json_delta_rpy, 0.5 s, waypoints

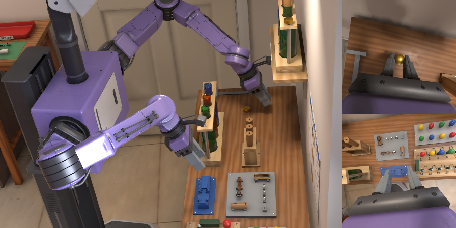R 445 -146 196, 41 9 -91, 21 -98 0, 44. L 583 340 62, 44 5 -90, 12 -99 0, 25. Base. Camera 794 -1325 1288, -26 76 -60, 96 23 -13

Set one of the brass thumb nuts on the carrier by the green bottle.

{"right": {"position": {"x": -0.4, "y": 0.0, "z": 0.2}}, "left": {"position": {"x": -77.3, "y": -151.7, "z": 106.5}, "rotation": {"roll": 0.0, "pitch": 0.1, "yaw": -35.2}, "grip": 0.16}}
